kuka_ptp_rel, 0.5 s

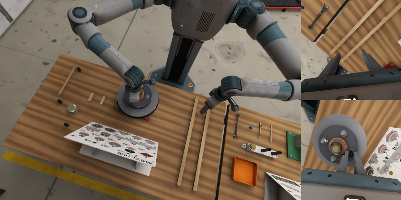R joints 94 40 -101 107 -90 81 139, 586 -198 162, 0 0 -100, 95 30 0, 18. L joints 87 45 -89 122 87 -90 131, 506 199 179, 0 0 -100, 80 -60 0, 80. Torso joints 801. Base. Camera 932 -59 1044, -39 -6 -92, -29 95 6

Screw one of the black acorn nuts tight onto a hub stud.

R: PTP_REL {A1 0.01, A2 0.03, A3 -0.01, A4 -0.02, A5 0.05, A6 0.14, A7 -0.10}
R: GRIP(33.3)
